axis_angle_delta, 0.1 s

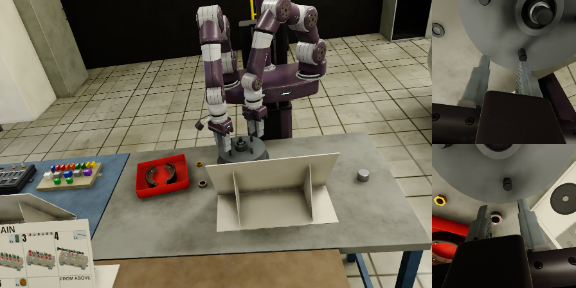R 382 -207 1019, 1 0 -100, 71 71 1, 36. L 300 -72 1021, 0 -1 -100, -71 -71 0, 36. Base. Camera 1498 -62 1773, -83 -13 -55, -6 99 -15

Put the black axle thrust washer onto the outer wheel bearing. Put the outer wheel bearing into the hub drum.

right position: 1.8 -3.9 -2.5; gripper: 5.1
left position: 3.0 3.9 -0.8; rotation: 0.79 0.17 0.59 0.8; gripper: 4.6
base: 0.0 0.0 0.0
